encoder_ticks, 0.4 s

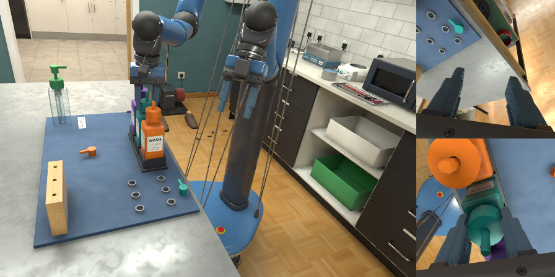R joints -41 35 68 0 -103 151, 497 150 172, 0 0 -100, 94 -34 0, 40. L joints 33 -4 136 0 -107 0, 390 414 254, 35 23 -91, -54 84 0, 56. Torso joints 832. Base. Camera 830 881 532, -54 -68 -50, -82 57 12
1578,2445,2825,2048,872,3764,40,2420,2005,3593,2049,828,2046,56,832,0,0,2048

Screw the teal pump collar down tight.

1578,2442,2831,2045,874,3711,55,2420,2005,3594,2050,828,2046,56,832,0,0,2048
